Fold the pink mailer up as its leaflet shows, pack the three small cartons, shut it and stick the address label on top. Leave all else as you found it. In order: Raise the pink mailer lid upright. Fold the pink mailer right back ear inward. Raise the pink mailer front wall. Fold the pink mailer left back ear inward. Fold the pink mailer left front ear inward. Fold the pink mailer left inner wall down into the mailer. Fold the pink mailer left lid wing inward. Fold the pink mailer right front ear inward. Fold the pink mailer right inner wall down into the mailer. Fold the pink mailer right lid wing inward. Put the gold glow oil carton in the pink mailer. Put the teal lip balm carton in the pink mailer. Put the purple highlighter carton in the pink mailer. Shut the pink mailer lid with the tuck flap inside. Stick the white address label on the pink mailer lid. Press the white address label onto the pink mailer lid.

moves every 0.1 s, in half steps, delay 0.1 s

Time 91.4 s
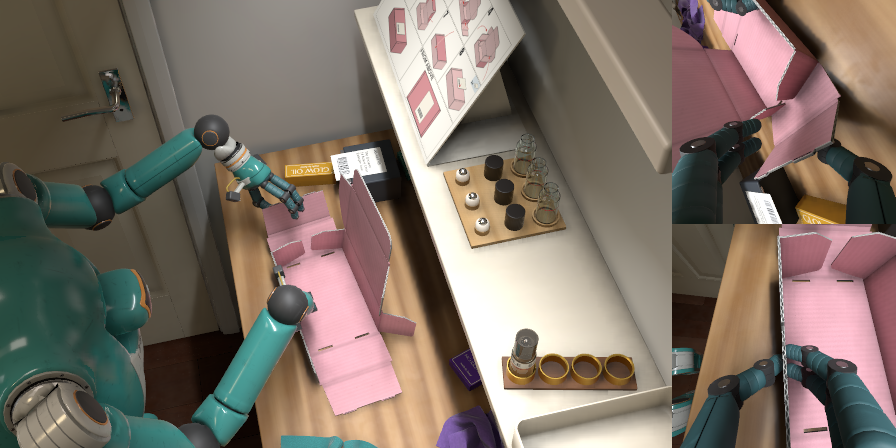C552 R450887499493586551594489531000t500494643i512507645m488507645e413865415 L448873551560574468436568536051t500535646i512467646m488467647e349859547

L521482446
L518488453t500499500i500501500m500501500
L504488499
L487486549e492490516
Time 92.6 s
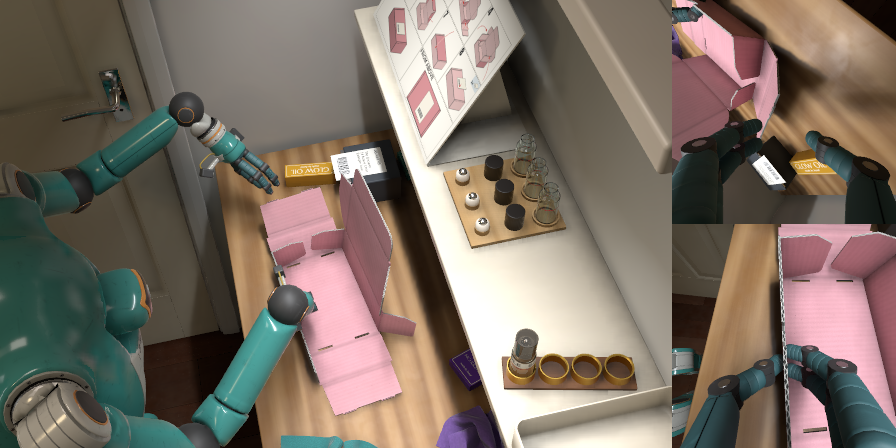C552 R451887499493586551594489531000t500494643i512507645m488507645e413865415 L434872571560577479452556567047t500533645i512468647m488468647e335854556

L498532525569548496500t500499500
L505532521570546494500t500498500i500501500
L509530516570546494500t500499500m500501500
L511530510570546494500t500499500
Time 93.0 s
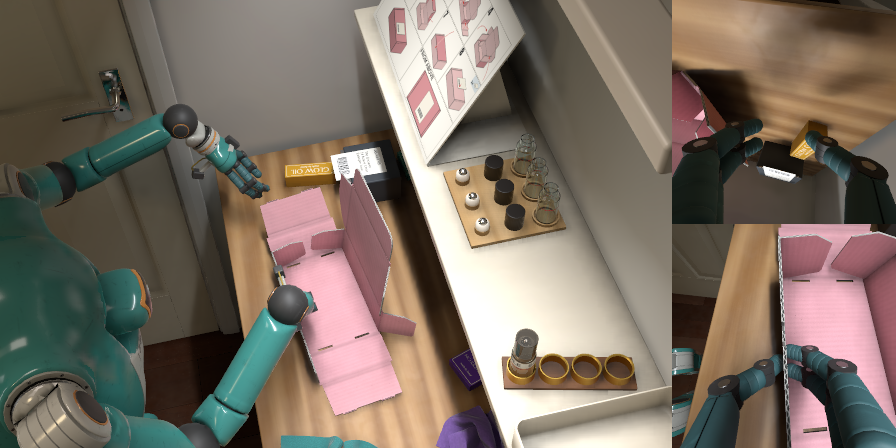C552 R451887499493586551594489531000t500494643i512507645m488507645e413865415 L431879578560580500483513598045t500532646i512469647m488469647e327851559

L514530503568548494500i500501500m500501500e474502495
L513530494568548494500t500499500
L516528484568546494500i500501500m500501500
L517524481563542494500
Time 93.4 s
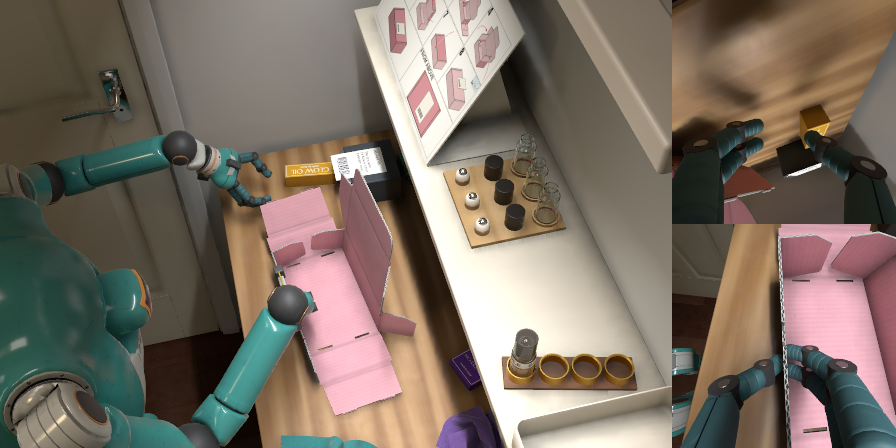C552 R451887499493586551594489531000t500494643i512507645m488507645e413865415 L433885579566573518516463591044t500531646i512470647m488470647e321851558

L513516486539528497500
L506508496515510499500
hold
hold
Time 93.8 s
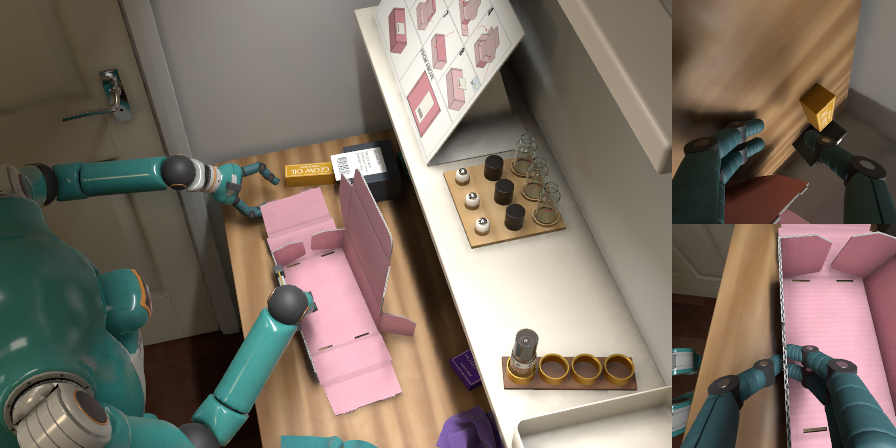C552 R451887499493586551594489531000t500494643i512507645m488507645e413865415 L436887576572564525532436570043t500531646i512470647m488470647e319851558

L513494469
L524486436496496499500e525532471
R497528501 L525478434482484496500e530542455
L518476449465470492500
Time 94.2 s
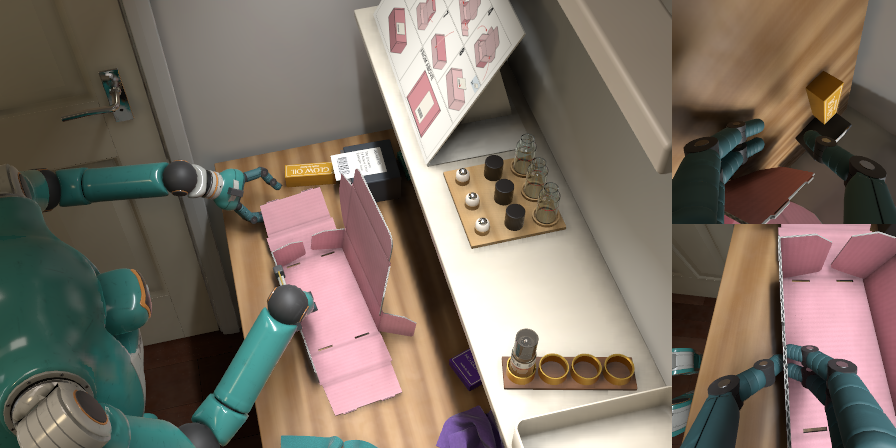C552 R451887499493586551594489531000t500494643i512507645m488507645e413865415 L438886570573564525531437571043t500531646i512470647m488471647e321854555

L512472458455460489500
R499528502497500503500 L509474461453456490500
R505528504493500514500 L509472461453454490500
R513528506488500528500 L511474457451454487500m500501500
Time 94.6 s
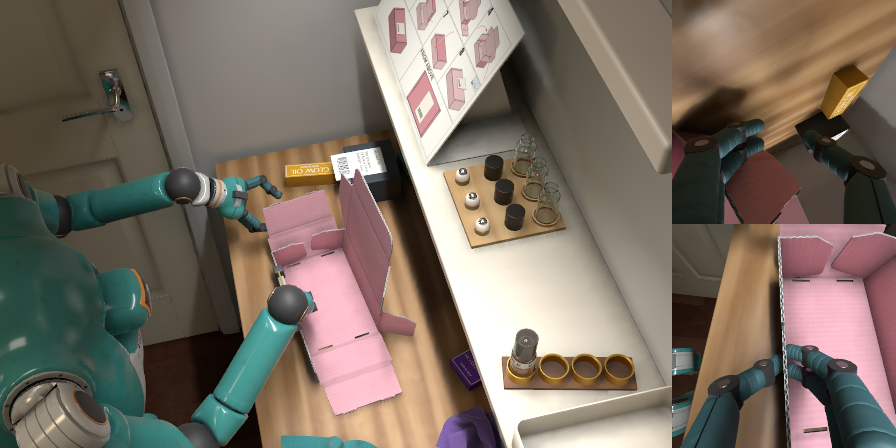C552 R451887499493586551594490531000t500494643i512507645m488507645e413865415 L441880560570566525505460592043t500531646i512470647m488471647e328863544

R517528506486500533500 L512480453451456487500e544538422
R517528506486500533500 L511484451455458491500
R511528504488502521500 L509492467472474495500
L506498489490490499500m500499500
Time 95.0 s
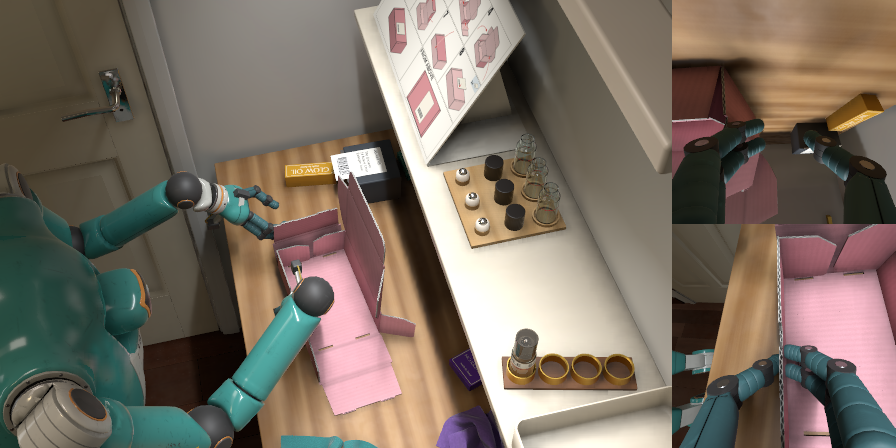C552 R453887500474585545594512532000t500492644i512505645m488506645e420859421 L442875549568569524472495596042t500531646i512471647m488472647e337871528

hold
hold
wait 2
L504504501
Li500498500
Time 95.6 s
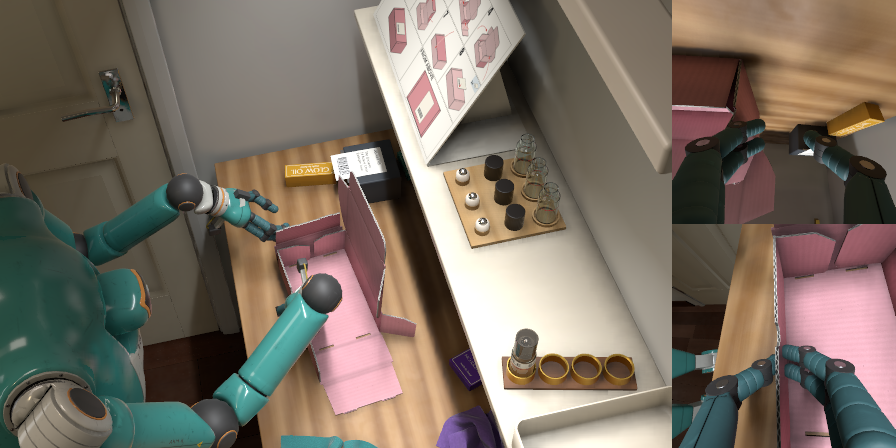C552 R453887500472585544594515531000t500491644i512504645m488506645e422858422 L442874548568570523468500595042t500531646i512472647m488471647e339871526

hold
R504526501497500501500 L504504501
hold
hold
L516496478
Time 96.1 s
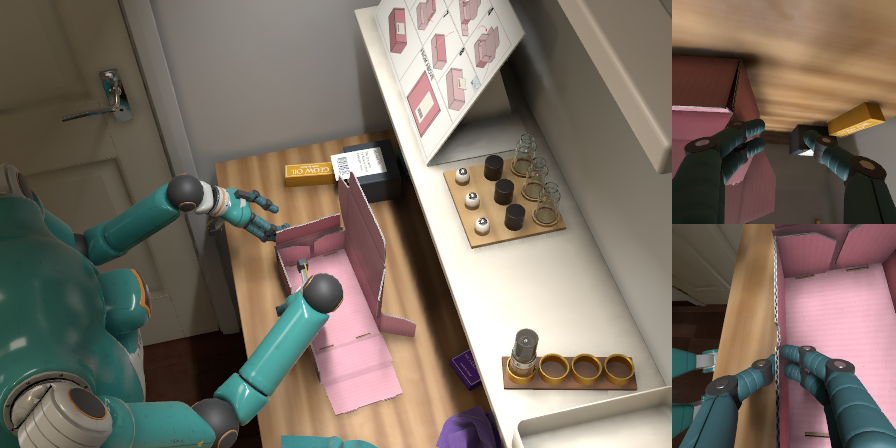C552 R453887500471585544593516532000t500491644i512504645m488505645e422858422 L443875548568570523468500595042t500531646i512471646m488471647e339871526

L530488455
L539482448
L538484450500502500500i500495501
L540492457
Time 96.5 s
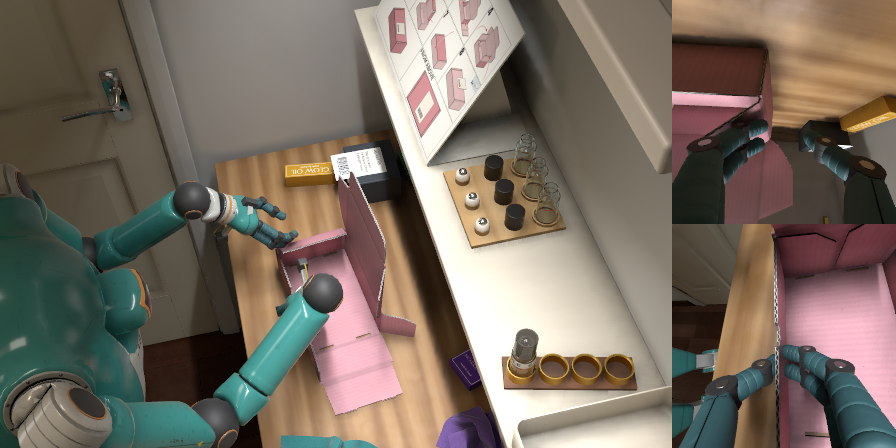C552 R453887500471585544593516532000t500491644i512504645m488505645e422858422 L448871539568570523468499595040t500531646i512475646m488471647e345871524

L542504464i500493502e536498476
L541524478i500491502e525500477
L541542491i500490502
L541552504499500502500
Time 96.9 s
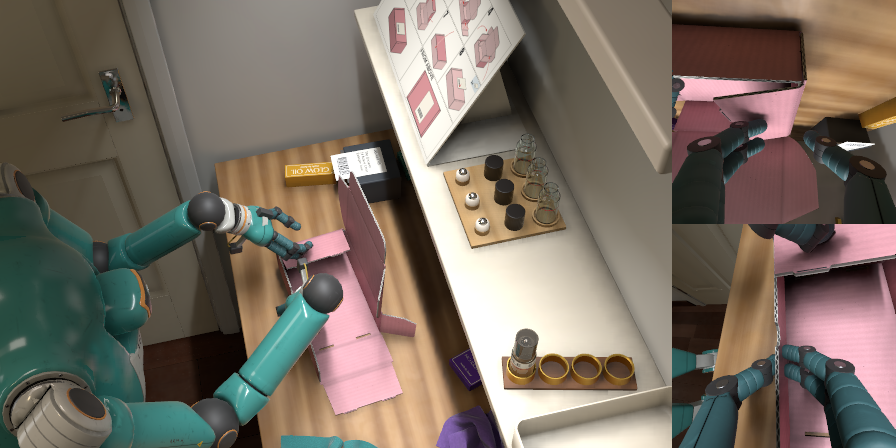C552 R453887500471585544593516532000t500491644i512504645m488505645e422858422 L456873533568570523469499595041t500531646i512473646m488471647e352871520

L540552514499500504500i500494501
L535550522497500508500
L530550529497500509500t500498500i500503500m500502500
L522542527499500510500t500497499i500503499
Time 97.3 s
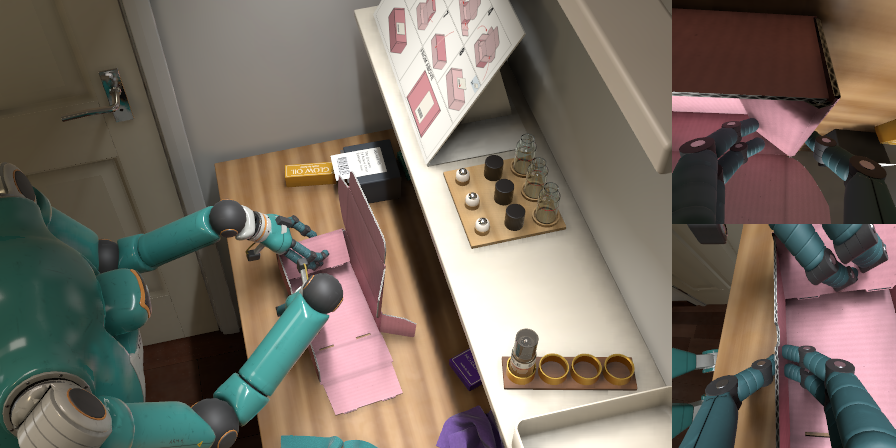C552 R453887500471585544594515532000t500491644i512504645m488506645e422858422 L463883535566572521469500595045t500530646i512464648m488471647e356870520

L514532520499500508500t500494498i500507498m500505499
L509524511498500506500t500494499i500507499
L507522509498498506500m500504499
L506520506t500496500i500505500m500503500
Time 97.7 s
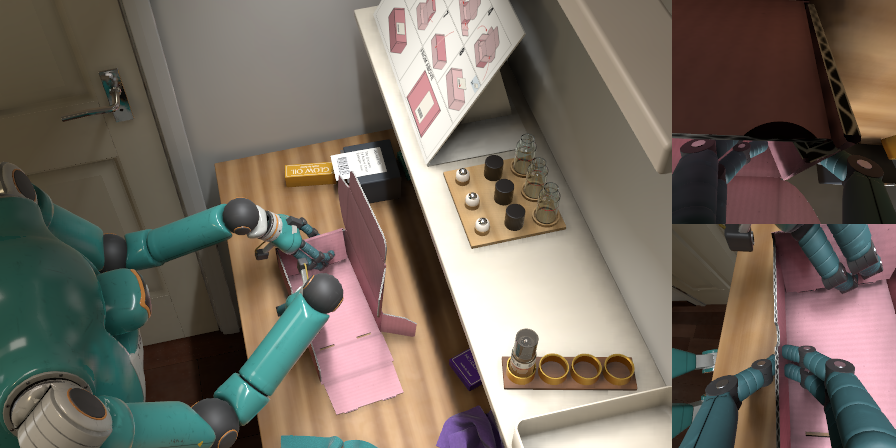C552 R453887500471585544594515532000t500491644i512504645m488505645e422858422 L466889538562576520469500595035t500524644i512469646m488475646e359868522

L505518504501500504500t500496499i500506499m500504499
L504514499498500506500t500495499i500506499m500505499
L506508496498500506500t500494499i500507499m500506499
Lt500494499i500506499m500506499
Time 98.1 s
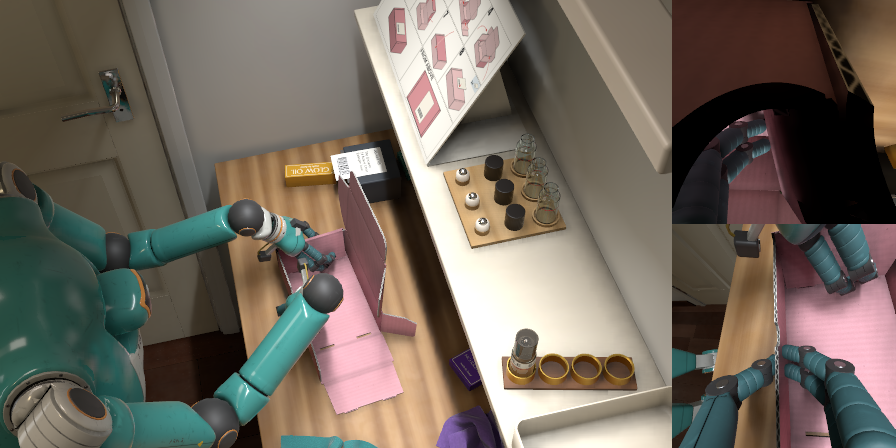C552 R453887500471585544594515532000t500491644i512504644m488505645e422858422 L466892538559578520469500595026t500520644i512474646m488479645e360868523

L504504499t500494498i500506499m500506499
Lt500492498i500506499m500506499
Lt500491497i500506499m500506499
Lt500490497i500506499m500506499
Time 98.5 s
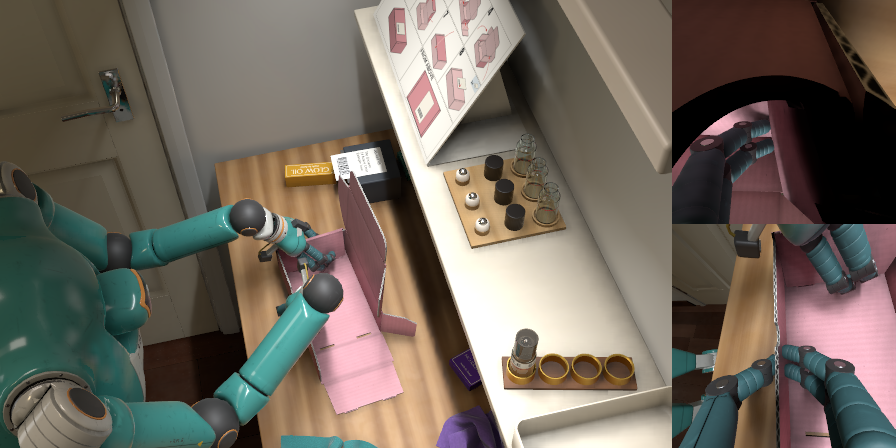C552 R453887501471585544594516532000t500491644i512504644m488506645e422858422 L467892538558579520469499595020t500518644i512479645m488483645e361867522

Lt500489496i500506499m500507498
Lt500488496i500506499m500507498
Lt500488496i500505499m500507498
L503504497t500487495i500505499m500507498
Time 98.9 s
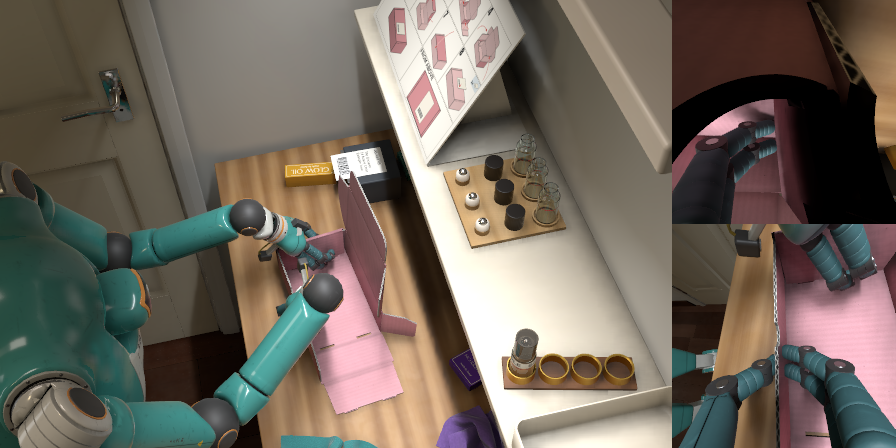C552 R453887501471585544593516532000t500491644i512504644m488505645e422858422 L466892539558579520468499595013t500515643i512483645m488486645e361867523

L503504499t500487495m500507498
L501504503t500485494i500505499m500508497
L501504503t500485494i500505499m500509497
L502504501t500485494i500505499m500510497
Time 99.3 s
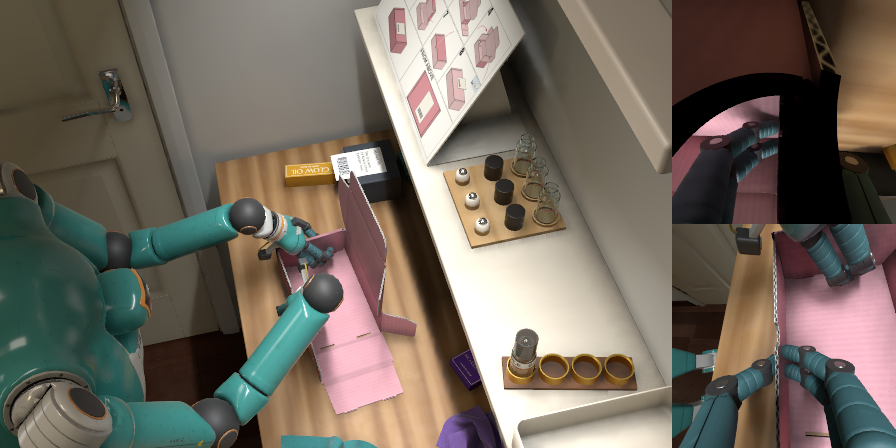C552 R453887501471585544594516532000t500491644i512504644m488505645e422858422 L466892540558579520468499595005t500511643i512488644m488489644e361867523

L502502501t500485493i500505499m500512496
L502500501t500485493i500507498m500513495
L503494499t500484492i500508498m500515494
L503490499t500483491i500509497m500516493
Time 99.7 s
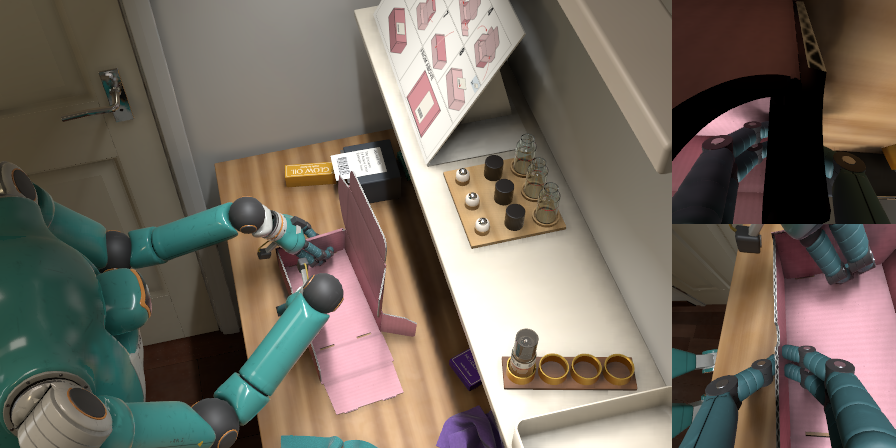C552 R453887501471585544593516532000t500491644i512504644m488505645e422858422 L466892540558579520469499595004t500510643i512488644m488489645e361867523

L503490499t500481490
Lt500480490i500510496m500517493
hold
Lt500479489i500511496m500518492
hold
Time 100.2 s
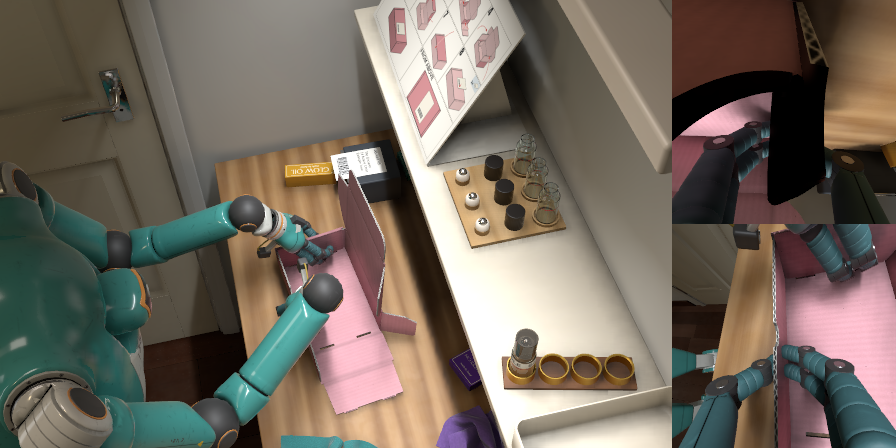C552 R453887500471585544593516532000t500491644i512504644m488505645e422858422 L466891540558579520469499595003t500509644i512488645m488489646e361867524

hold
L503504499508500477500t500482490i500509496m500516493e462518481
L503508499513500456500t500487493i500505498m500513495
R501526498 L499514497510500463500t500490495i500502499m500510496
L499514497507502481500t500492496i500500501m500509496
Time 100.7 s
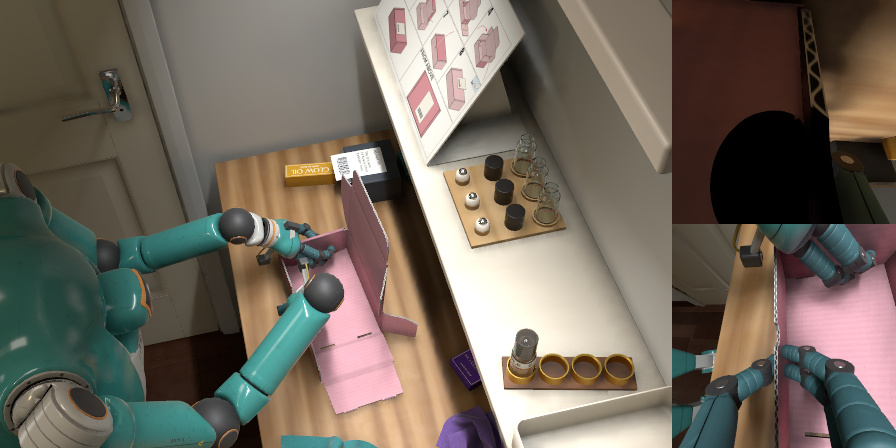C552 R454887501471585544594515532000t500491644i512504644m488505645e422858422 L467891540572565524469499595004t500509644i512488645m488488646e354870521

L499526497504500489500t500494497i500499501m500508497
L499536497503500491500t500495498i500498501
L499538497501500490500t500496498i500501499m500505498
Lt500496499i500501500
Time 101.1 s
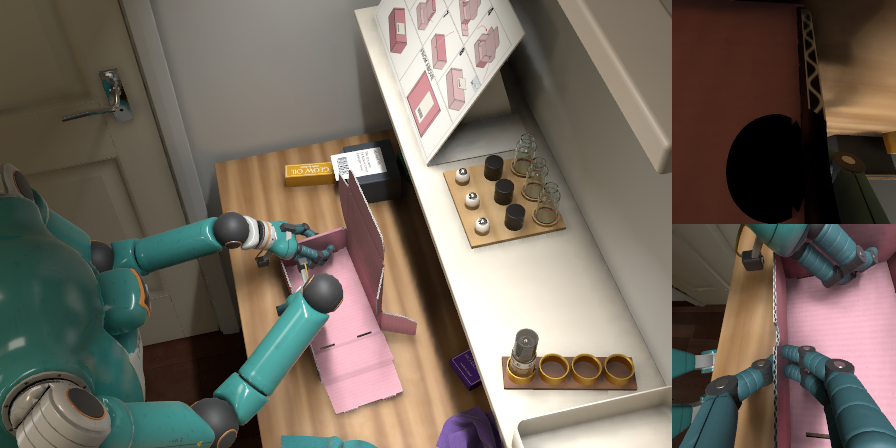C552 R453887501471585544594515532000t500491644i512504644m488505645e422857422 L467891540574563524470499595005t500511644i512488645m488489646e351871520

Lm500503499
Lt500496499i500499500
hold
hold
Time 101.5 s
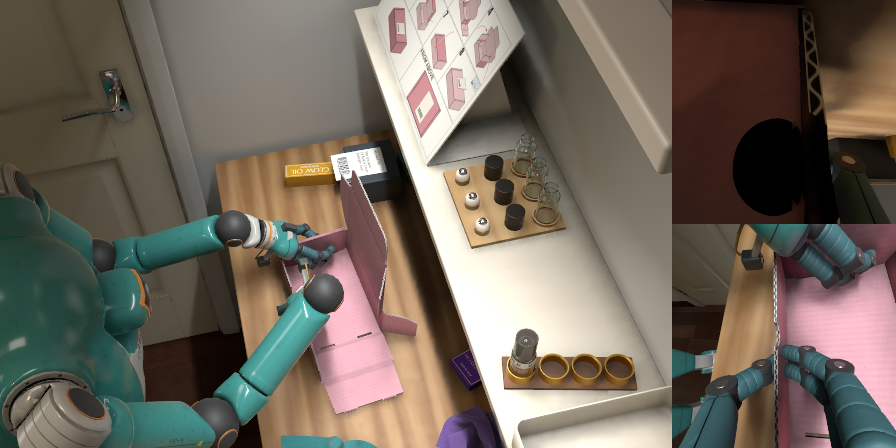C552 R454887501471585544594515532000t500491644i512504644m488505645e422857422 L467891540573564523470500596006t500512645i512488645m488489646e352870521

hold
L497534501t500496499m500502499
L497536501t500497499i500499501
L497538501
hold
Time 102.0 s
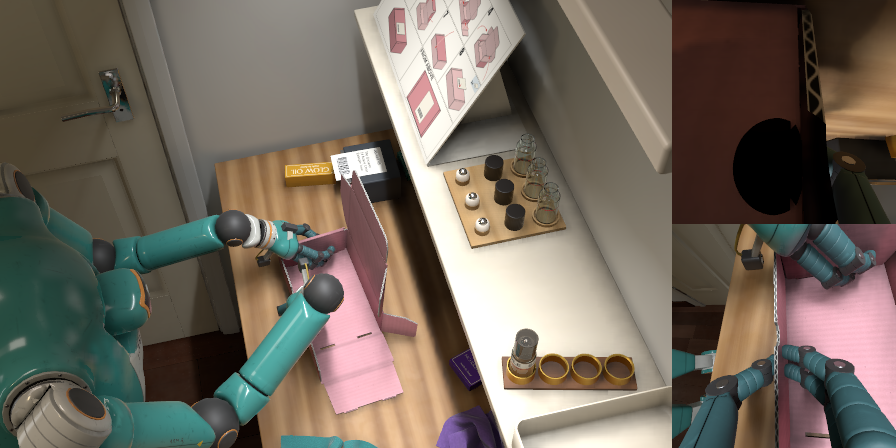C552 R454887501471585544594515532000t500491644i512504644m488505645e422857422 L467891540573564522471500596007t500512645i512487645m488489646e352870521

L497536501507496486500m500502499
Lt500497499
hold
hold
L499526502502494501500t500492497i500504499m500506498
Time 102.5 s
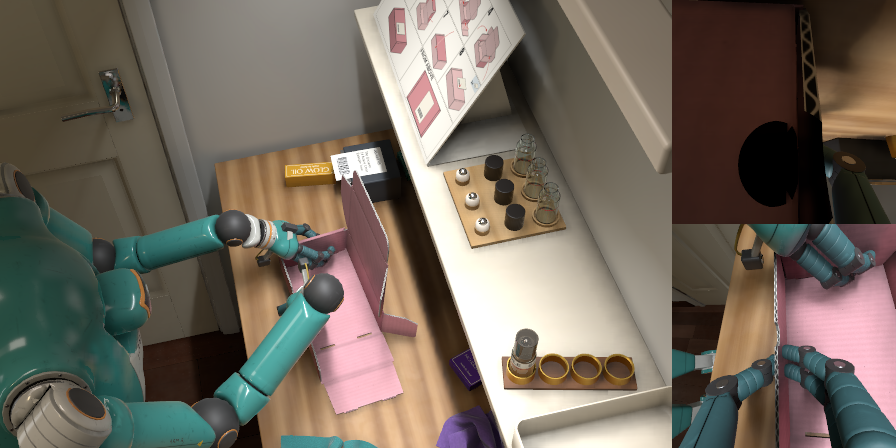C552 R454887501471585544594515532000t500491644i512504644m488505645e422857422 L467891540573564522471500596008t500512645i512486646m488488646e352870522

L499514502497494514500t500484492i500510496m500513495
L501500503495496521500t500477487i500515493m500518492
L499490502493498525500m500516492
L499490502495498515500t500477488i500513495m500518492
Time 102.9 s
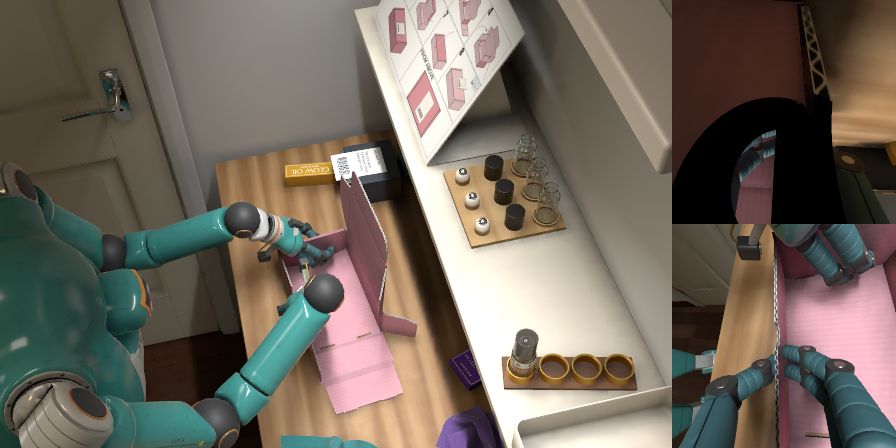C552 R454887501471585544594516532000t500491644i512504644m488505644e422858422 L467891540562576520470499595004t500511644i512489644m488490645e358869523

L499494502499498504500
hold
Li500513494
hold
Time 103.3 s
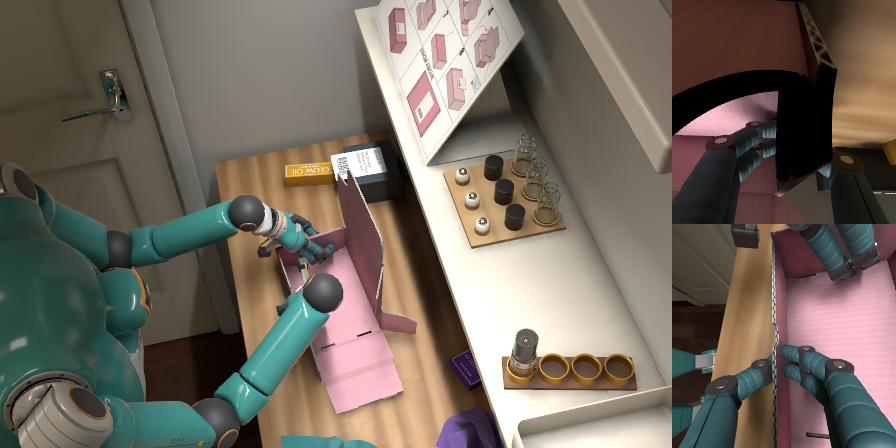C552 R453887501471585544594515532000t500491645i512504644m488505645e422858422 L466890540559578520469499595003t500510645i512489645m488490645e361867524

L500504500499500502500
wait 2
L500510500507500481500t500482491i500509496m500514495
L498514499511500462500t500486493i500507497m500511496e432530470
L494520498510500465500t500488494i500505498m500509497
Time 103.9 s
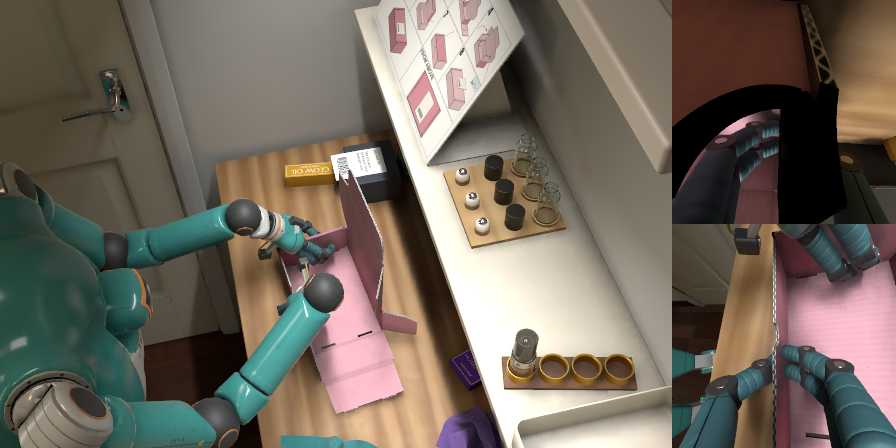C552 R454887501471585544594515532000t500491645i512504644m488505644e422858422 L467890540566571522469499595004t500510645i512489645m488490646e358868523

L496520499507500481500t500490495i500503499m500509497
L496526499503500491500t500491496i500502499
L496536499502500494500t500492496m500508496
L496542499502498494500m500507497
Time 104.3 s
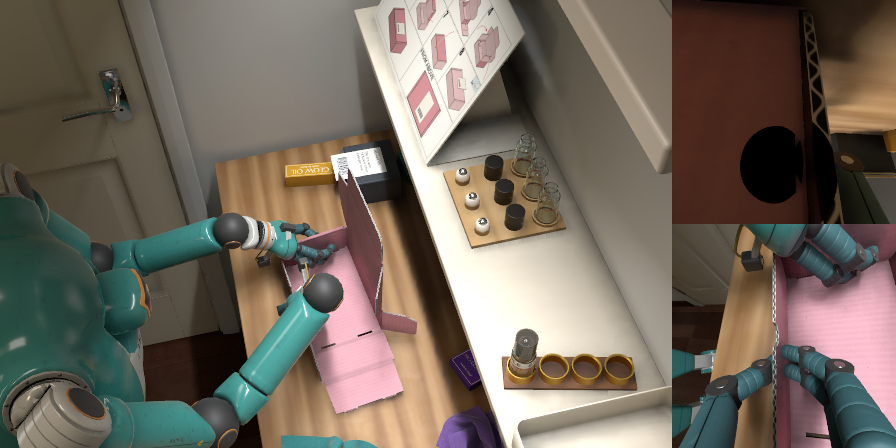C552 R454887501472585544594515532000t500491645i512504644m488505645e422857422 L467890540575561525469499595005t500511645i512488645m488489647e351871520

L498544499t500493497m500506498
L496544499i500502500
L496542499503498491500t500493497i500501500
Lm500505498
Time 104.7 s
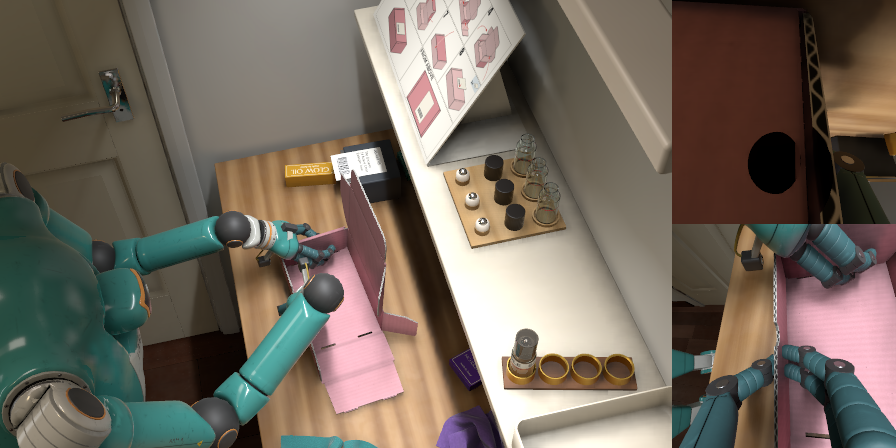C552 R454887501471585544594515532000t500491644i512504644m488505645e422857422 L467891540574563524470499595005t500511645i512489645m488489647e352871520

Lt500493497
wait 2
Lt500494498m500504498
Lt500495498i500499500
Lm500503498
Lt500495498m500503499
Lt500496498
Lm500503499
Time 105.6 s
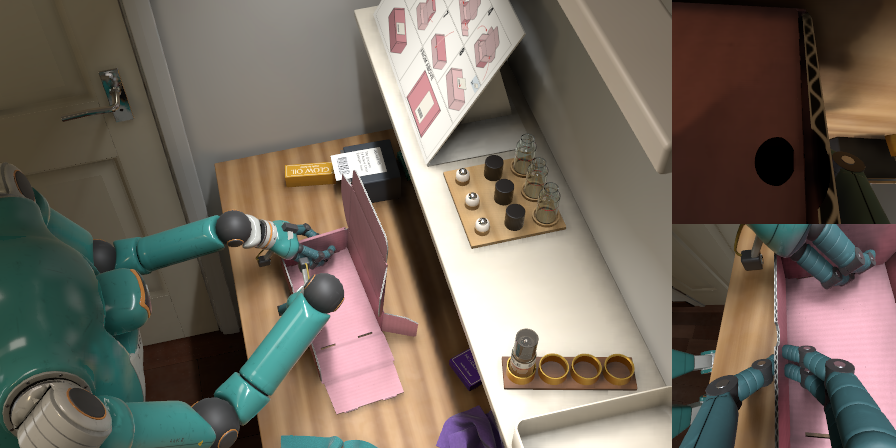C552 R454887501471585544594515531000t500491644i512504645m488506645e422857422 L467891540573564523470499595006t500512645i512487645m488489646e352871521

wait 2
L497522503504496489500t500496499
L498508506503496491500i500499501
L502498507503496491500m500503499
L506492506
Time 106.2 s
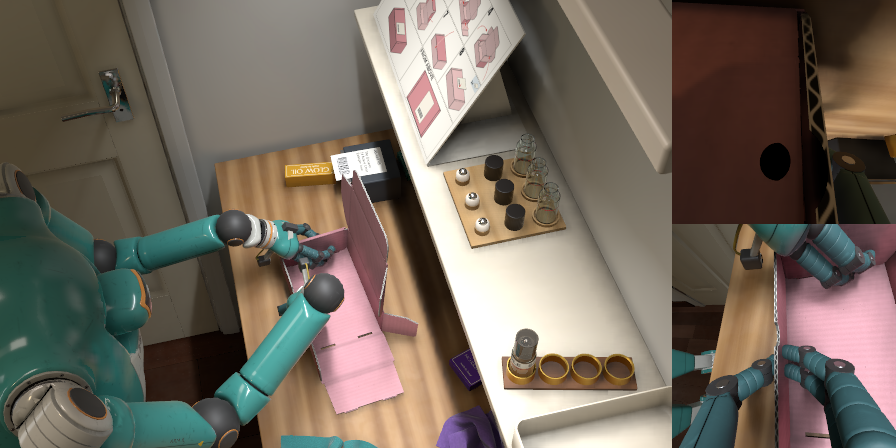C552 R454887501471585544594515532000t500491644i512504644m488505645e422858422 L467891540573565523470500595007t500512645i512487645m488489647e352871521

L508500507i500501500
L505512504503500492500t500498499m500505498
L501524503m500505498
L499530502501500496500
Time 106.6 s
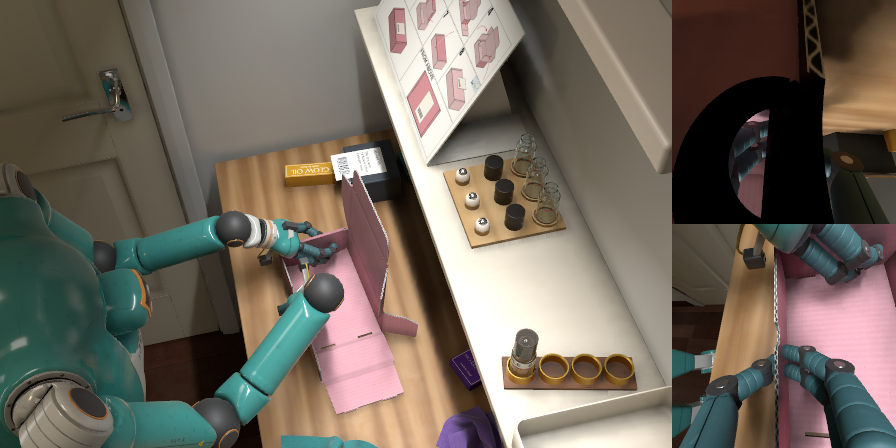C552 R454887501472585544594515532000t500491644i512504645m488505645e422858422 L468890541575561525469499595006t500510645i512486646m488487647e351871520

L499536502
L497542501501498498500m500506498
L497540503501498496500m500504499
L497540503
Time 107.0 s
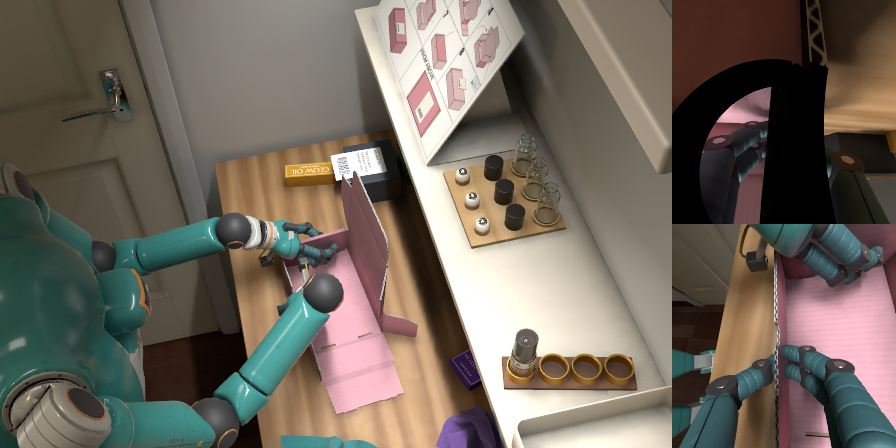C552 R454887501472585544594515531000t500491644i512504645m488506645e422857422 L468890541576560525469499595006t500511645i512487646m488488647e351871520

hold
hold
hold
hold
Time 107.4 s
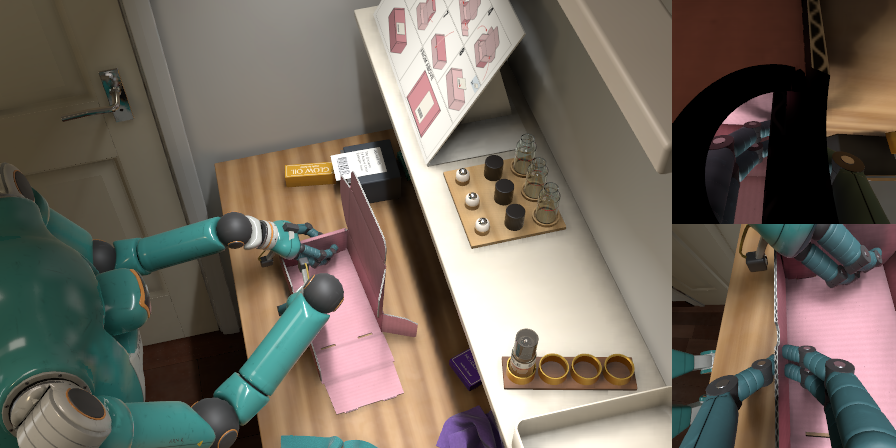C552 R454887501472585544594515532000t500491644i512504645m488506645e422857422 L468891541575562524469499595007t500511645i512487646m488488647e352870521

L503504503500500500500
hold
hold
hold
